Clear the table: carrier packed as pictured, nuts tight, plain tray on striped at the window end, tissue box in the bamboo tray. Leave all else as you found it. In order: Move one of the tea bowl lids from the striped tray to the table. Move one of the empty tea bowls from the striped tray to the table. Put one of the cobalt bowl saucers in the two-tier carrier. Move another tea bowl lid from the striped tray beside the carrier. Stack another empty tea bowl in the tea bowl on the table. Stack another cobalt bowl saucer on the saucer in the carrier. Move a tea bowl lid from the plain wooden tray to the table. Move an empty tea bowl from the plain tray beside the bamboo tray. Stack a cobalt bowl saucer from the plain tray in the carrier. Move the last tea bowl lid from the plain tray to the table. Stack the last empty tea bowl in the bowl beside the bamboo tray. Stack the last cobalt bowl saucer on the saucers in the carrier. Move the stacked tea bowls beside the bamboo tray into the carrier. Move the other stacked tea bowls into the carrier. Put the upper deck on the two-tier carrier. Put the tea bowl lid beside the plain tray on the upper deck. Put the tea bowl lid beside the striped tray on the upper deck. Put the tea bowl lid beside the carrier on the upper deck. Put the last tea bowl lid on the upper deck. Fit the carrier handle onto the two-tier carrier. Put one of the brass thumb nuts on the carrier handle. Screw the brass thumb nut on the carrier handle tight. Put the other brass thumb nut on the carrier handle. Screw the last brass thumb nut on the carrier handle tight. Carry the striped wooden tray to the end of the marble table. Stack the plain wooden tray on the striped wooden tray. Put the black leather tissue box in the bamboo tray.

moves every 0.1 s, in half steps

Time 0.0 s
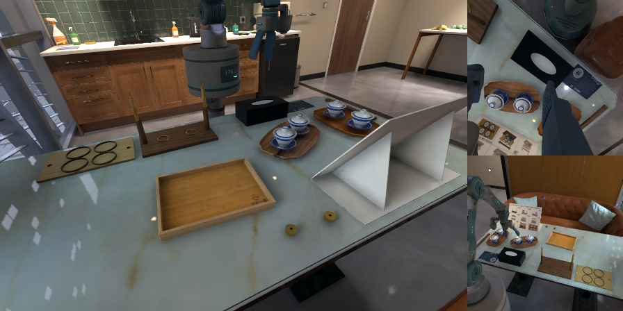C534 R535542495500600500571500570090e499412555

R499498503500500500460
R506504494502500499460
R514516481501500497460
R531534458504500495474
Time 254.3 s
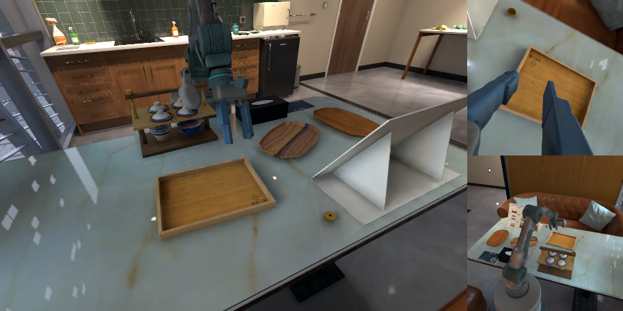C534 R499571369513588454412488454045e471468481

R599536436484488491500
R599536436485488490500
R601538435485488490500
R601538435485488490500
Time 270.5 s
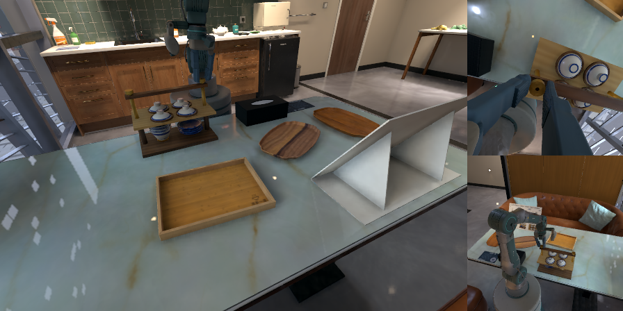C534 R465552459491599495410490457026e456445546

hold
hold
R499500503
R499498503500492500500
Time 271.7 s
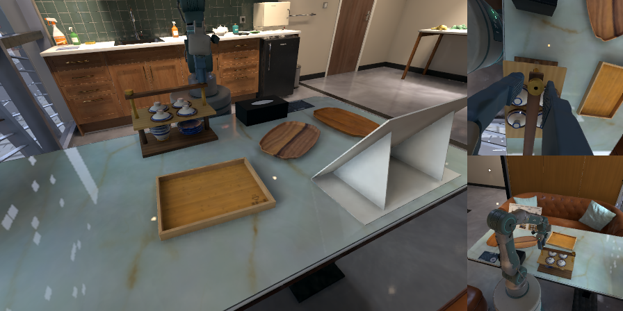C534 R469552457503599490536490407037e456445547

R515498510502388499500
R512498514502388499500
R509498516499388498500
R505498518499388498500
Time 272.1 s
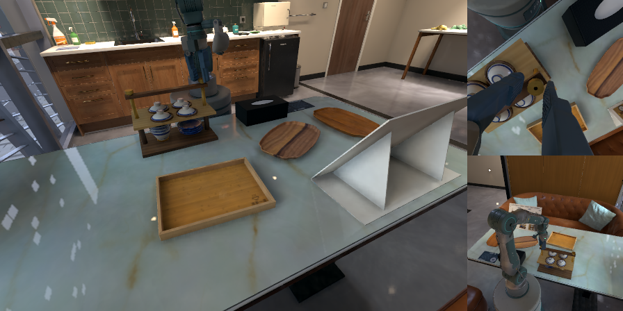C534 R472552460509599496593490464037e456445546

R503498519502388499500
R501498518502388499500
R496498518500388500500
R493498520500388500500
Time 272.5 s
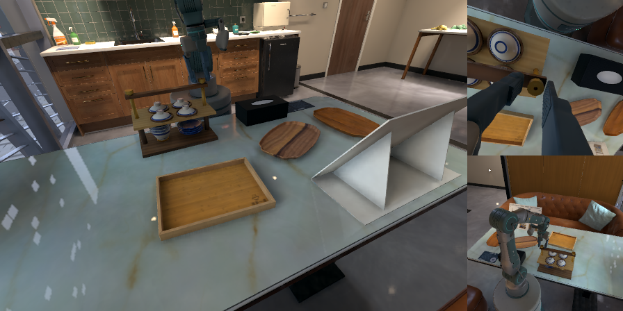C534 R471552463509600504589490545037e456445544

R489498517500388500500
R486498512502388499500
R485498510502388499500
R483498507500388500500
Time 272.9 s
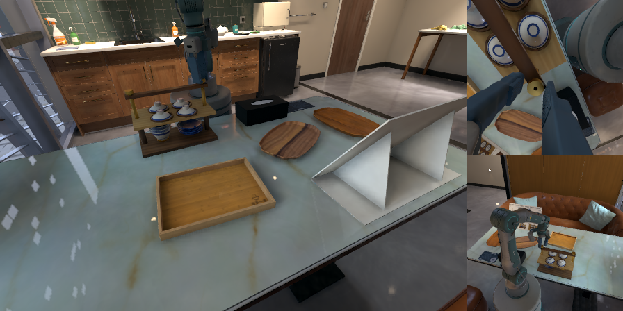C534 R469552465503599510525489596037e456445543

R482498505500390500500
R482498501500390500500
R482498496500388500500
R485498494498388501500
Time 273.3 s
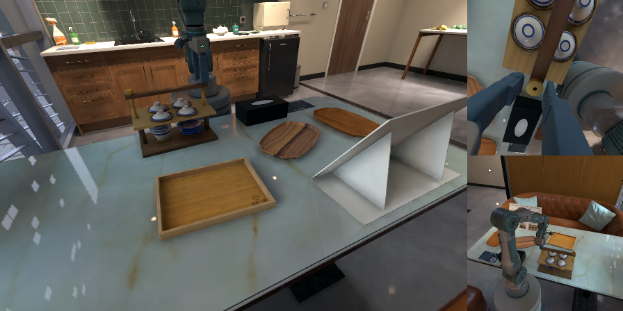C534 R465552465495599509445489583037e456445542

R486498492498388501500
R490498490500388500500
R497500486500388500500
R501502486500396500463
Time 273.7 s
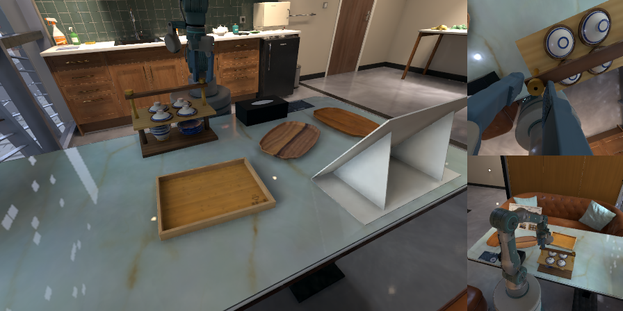C534 R464553462490599502402489515037e456445543

R501502493498436501500
R500500500498478501500
hold
R499498503500508500500
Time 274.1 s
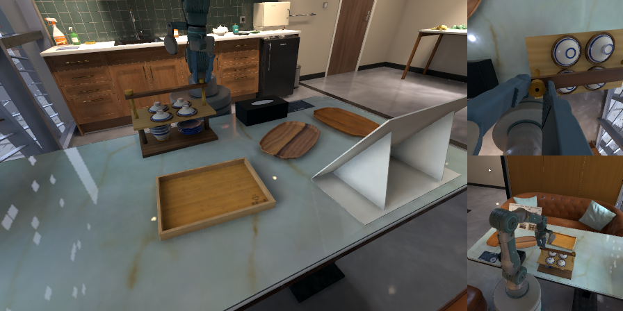C534 R464553461489599500401489497027e456445544

R500498509500548500500
R502498512500590500500
R503498514500608500500
R507498512500610500500
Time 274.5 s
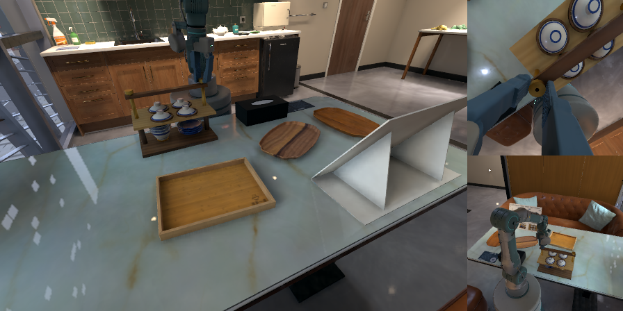C534 R465553463491599506419489557026e456445542

R509498511500612500500
R510498510500612500500
R513498507501612502500
R512498505501612502500
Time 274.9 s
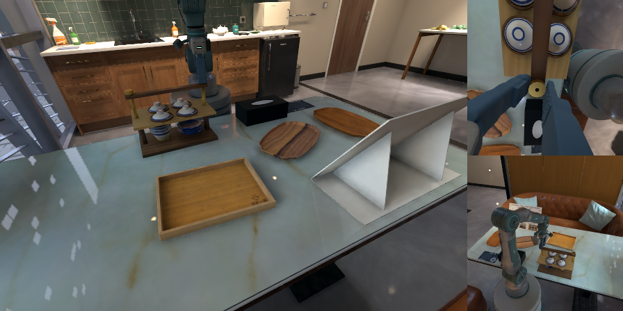C534 R467553465498599511489489599026e456445541

R512498500500612500500
R512498498500612500500
R511498496500612500500
R510498492500612500500
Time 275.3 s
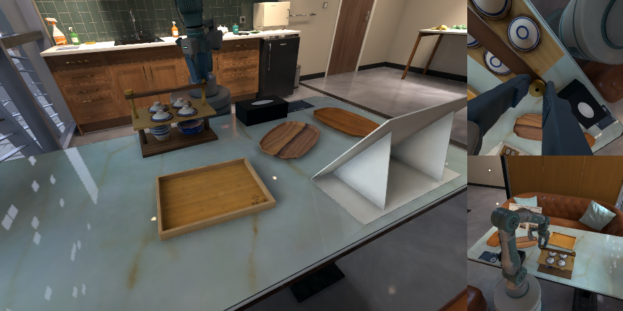C534 R470553464506599509566489574026e456445542

R507498492497612499500
R506498490498612501500
R503498489498612501500
R499498489500612500500
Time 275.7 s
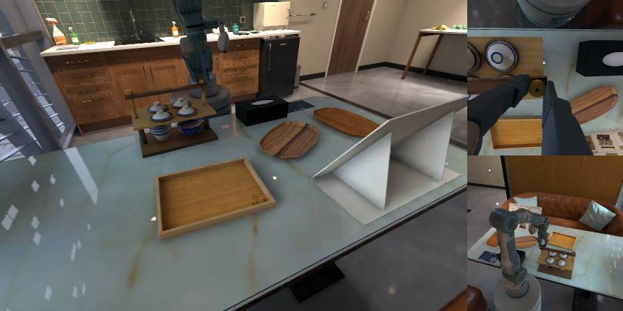C534 R471553461510600501600490501026e456445544

R496498489497610499500
R494498489498610501500
R491498491498612501500
R489498492500612500500
